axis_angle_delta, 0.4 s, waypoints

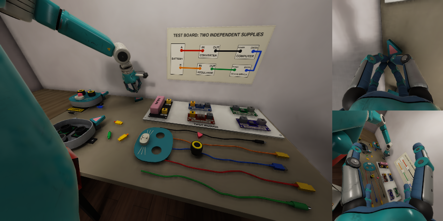R 289 -111 453, 2 98 -18, 99 -4 -11, 126, tips 0 -73 123, 72 0 123, 0 72 123, -72 0 123. L 445 633 71, 32 21 -92, -16 -95 -27, 6, tips 0 10 122, 8 0 121, 0 -10 121, -9 0 121. Base. Head 46 31. Camera 139 65 309, 60 61 -52, 72 -70 0

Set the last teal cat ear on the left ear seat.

right position: 0.0 0.0 0.0; rotation: 0.43 -0.60 0.68 0.1
left position: 1.0 0.5 -4.2; rotation: -0.13 -0.51 0.85 1.1; gripper: 1.2; thumb: 0.0 0.3 0.2; index: 0.4 0.0 0.2; middle: 0.0 -0.3 0.2; ring: -0.4 0.0 0.2
base: 0.0 0.0 0.0
head: 0.1 0.0
